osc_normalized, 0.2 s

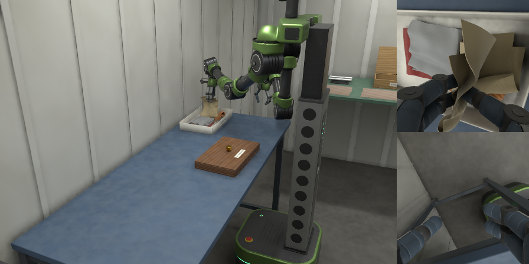R 285 -505 922, 1 0 -100, -96 28 -1, 50, tips 0 -34 145, 12 33 147, -12 33 147. L 552 -214 984, -1 33 -94, 1 -94 -33, 0, tips 0 4 142, 12 -7 146, -12 -7 145. Base. Camera -350 1886 1690, 40 -84 -38, -91 -42 -1

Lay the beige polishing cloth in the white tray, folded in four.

[0.000, 0.000, 0.000, 0.000, 0.000, 0.000, 0.20, 0.000, 0.000, 0.000, 0.000, 0.000, 0.000, 0.000, 0.000, 0.000, -0.001, -0.063, -0.053, 0.051, -0.006, 0.001, 1.00, 0.000, 0.000, 0.000, 0.000, 0.000, 0.000, 0.000, 0.000, 0.000, 0.000, 0.000, 0.000]
